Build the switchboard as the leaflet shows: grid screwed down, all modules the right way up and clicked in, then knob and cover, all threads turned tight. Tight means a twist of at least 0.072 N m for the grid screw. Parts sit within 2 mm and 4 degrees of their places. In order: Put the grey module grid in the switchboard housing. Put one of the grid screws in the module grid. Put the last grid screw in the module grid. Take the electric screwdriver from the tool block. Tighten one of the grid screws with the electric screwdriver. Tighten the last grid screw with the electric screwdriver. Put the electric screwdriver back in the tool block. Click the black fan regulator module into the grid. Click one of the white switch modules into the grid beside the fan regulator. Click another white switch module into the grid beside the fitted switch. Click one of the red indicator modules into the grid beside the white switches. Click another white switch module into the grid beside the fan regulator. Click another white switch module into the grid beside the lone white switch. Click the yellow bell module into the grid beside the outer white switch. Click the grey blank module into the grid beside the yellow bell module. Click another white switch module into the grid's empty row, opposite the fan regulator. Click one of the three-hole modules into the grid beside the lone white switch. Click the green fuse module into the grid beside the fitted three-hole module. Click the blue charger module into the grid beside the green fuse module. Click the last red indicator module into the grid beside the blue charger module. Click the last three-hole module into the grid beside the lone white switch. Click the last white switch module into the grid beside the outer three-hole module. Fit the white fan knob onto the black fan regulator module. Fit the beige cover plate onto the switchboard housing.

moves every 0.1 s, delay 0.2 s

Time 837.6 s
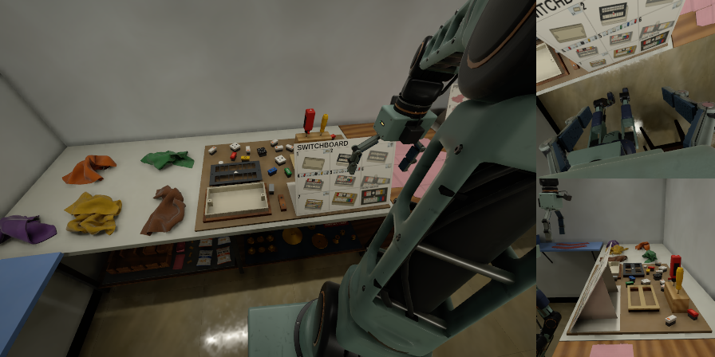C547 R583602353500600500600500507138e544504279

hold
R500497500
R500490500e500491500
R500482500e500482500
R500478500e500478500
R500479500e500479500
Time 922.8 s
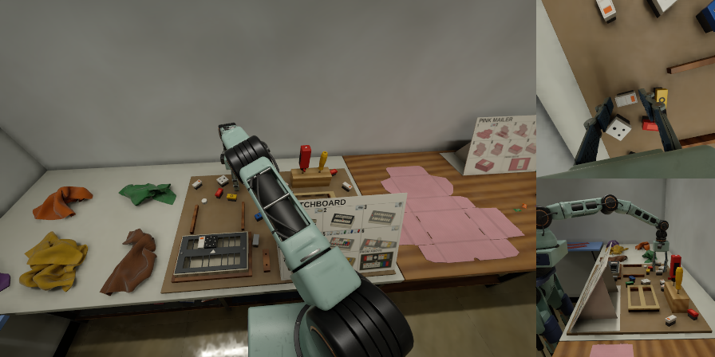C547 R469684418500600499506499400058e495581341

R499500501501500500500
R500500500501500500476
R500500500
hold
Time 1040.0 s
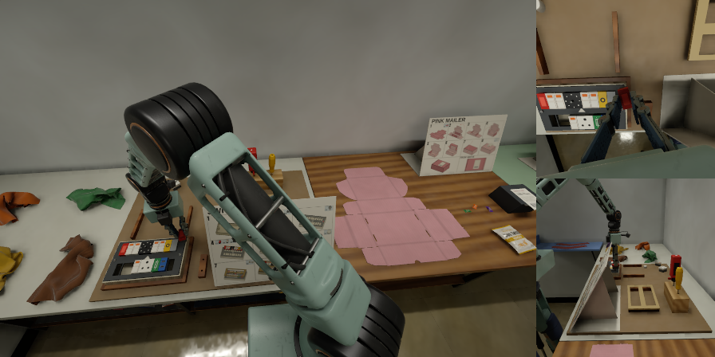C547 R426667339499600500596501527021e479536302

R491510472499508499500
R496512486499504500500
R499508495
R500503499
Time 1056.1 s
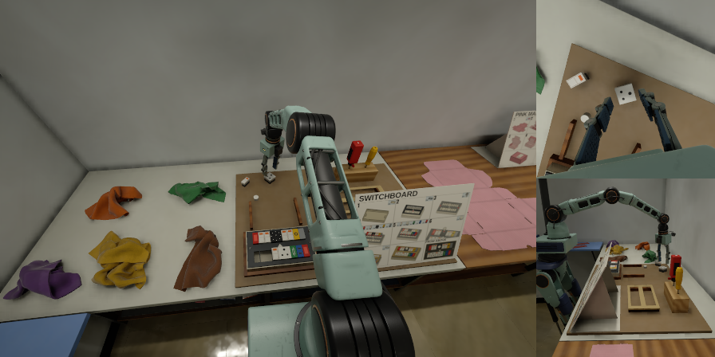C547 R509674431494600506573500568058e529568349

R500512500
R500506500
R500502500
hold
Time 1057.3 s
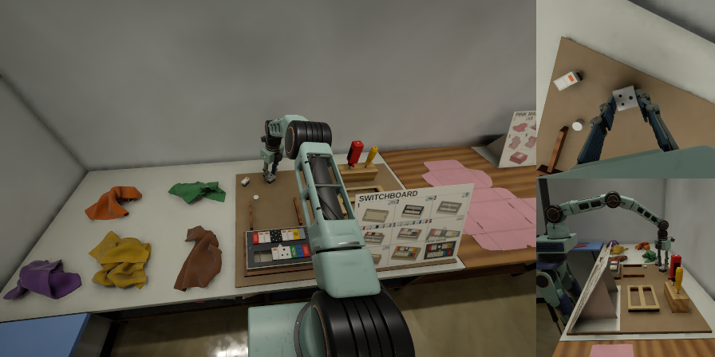C547 R509684431494600506572500569043e529573350

R500499500
R500497498500499500500
R500492490500497500500
R499487479500495500500
R498486463499491500500
R498487450499488500500
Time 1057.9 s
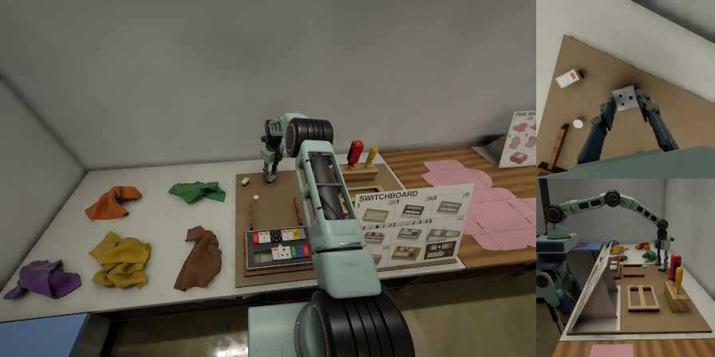C547 R509683430494600506572500570043e529570349

R498488443499486499500
R498489442498486499500
R498491442498486500500
R498490441498486500500
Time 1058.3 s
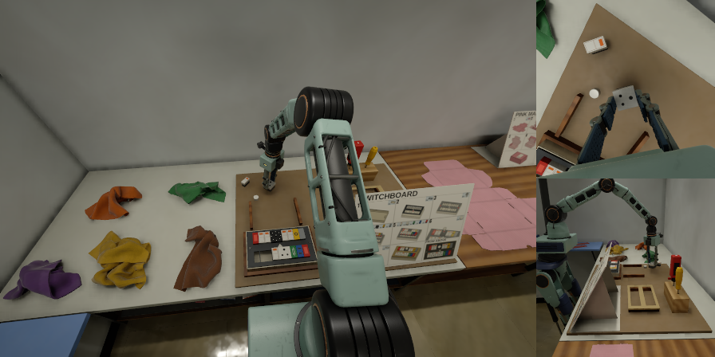C547 R508677409493600506558499581043e532549341

R497489442498486500500
R497490443499485500500
R497490443499485500500
R497490441498485500500
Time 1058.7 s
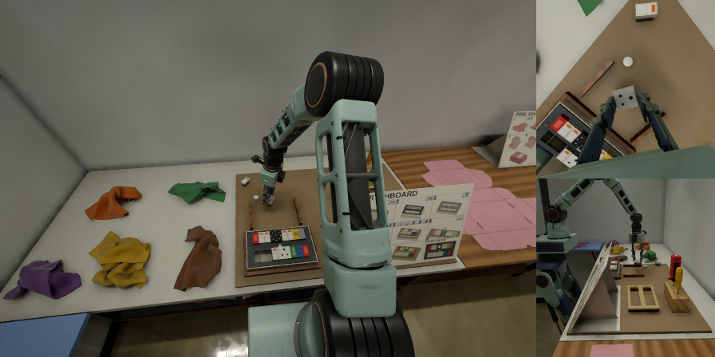C547 R506672383492600504539500592043e534533330

R497490442498486500500
R498490442499486500500
R497489442499485500500
R497491443499486500500
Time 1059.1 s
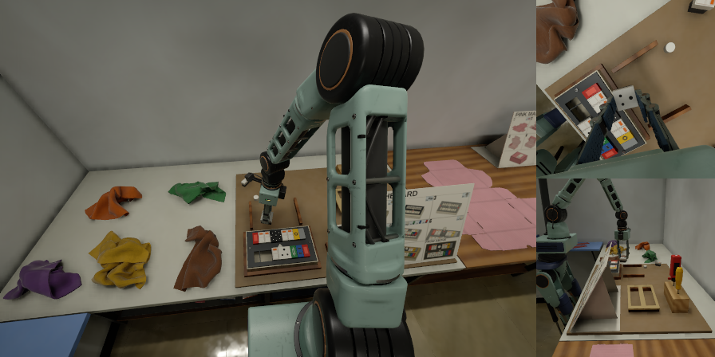C547 R505667358492600502518500598043e535522318

R497497451499488500500
R497505461499490500500
R498515477499494500500
R499520491
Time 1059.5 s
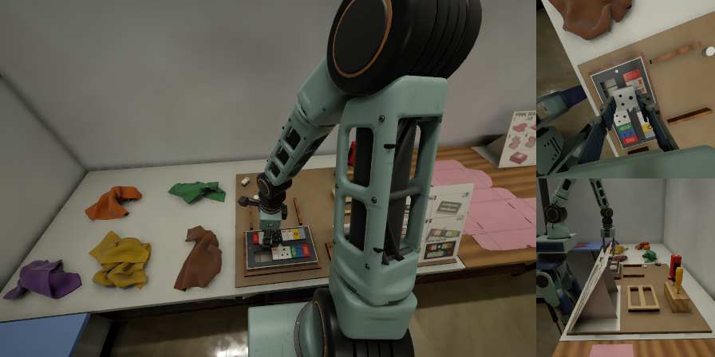C547 R503664334491600501497499600043e534514306

R500516498499499500500
R500507501
hold
hold
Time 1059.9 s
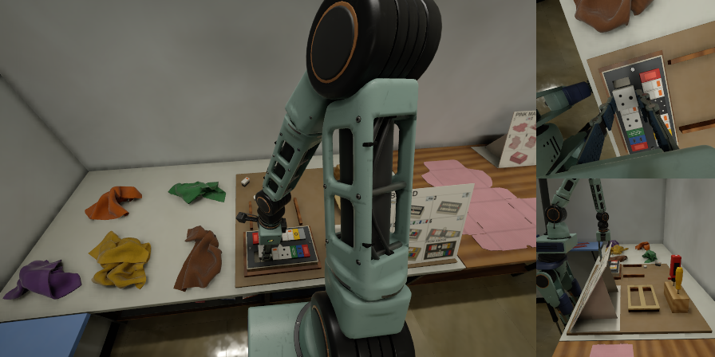C547 R503671327491600499491500600043e530517310

hold
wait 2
R500501499
R501503498500501500500
R501505497
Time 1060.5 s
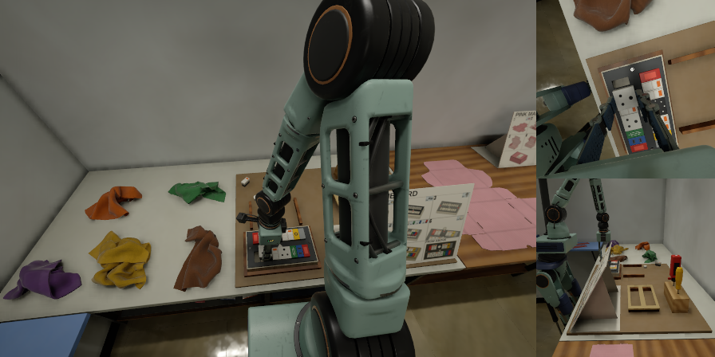C547 R503671328491600499491500600043e529517311

R501505498
R501505500
R500506500
R500508501
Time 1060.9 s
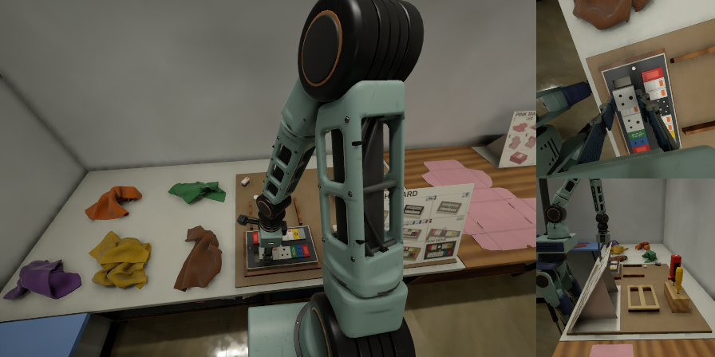C547 R503673327491600499492500600043e528518312

R500500501
hold
hold
hold
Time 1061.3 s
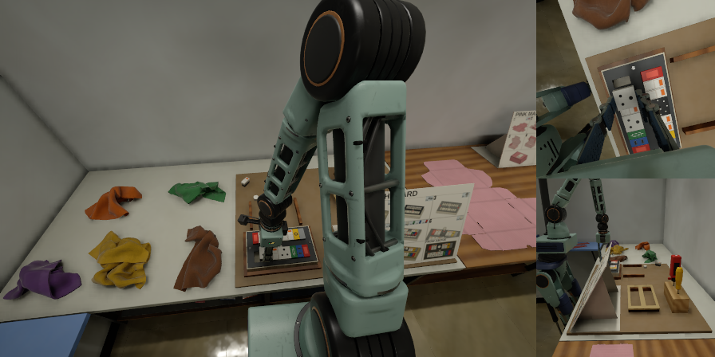C547 R504673327491600499492500600043e529518312

R500500500
hold
R500499500
R501498500
hold
R501501499
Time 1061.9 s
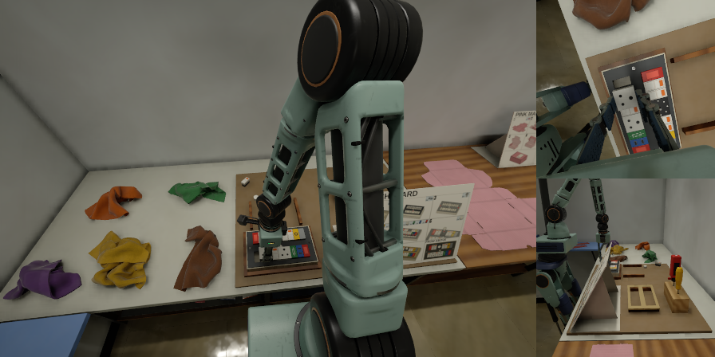C547 R503673327491600499492500600043e528518312

R500504500
R500506500
R500506500
R499506500
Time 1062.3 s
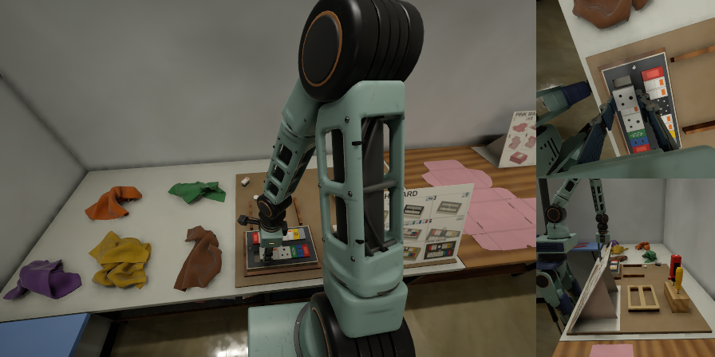C547 R504673327491600499492500600043e528518312

R499506500
R499505501
R499505501
R499506500
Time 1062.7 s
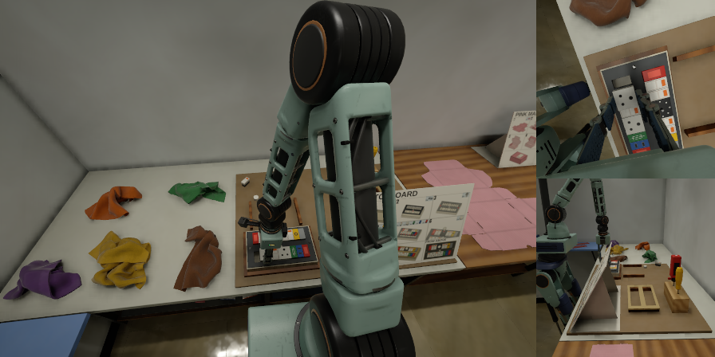C547 R504676327492600499492501600043e525520314

R500506500
R500508500
R500500501500500500500
R499499501
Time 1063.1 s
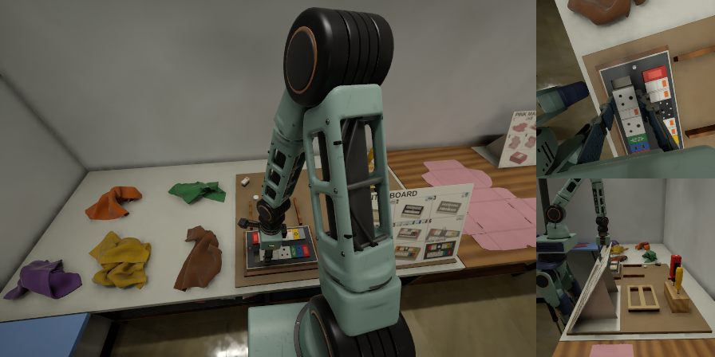C547 R504677327492600499491500600043e524521316

hold
hold
hold
hold
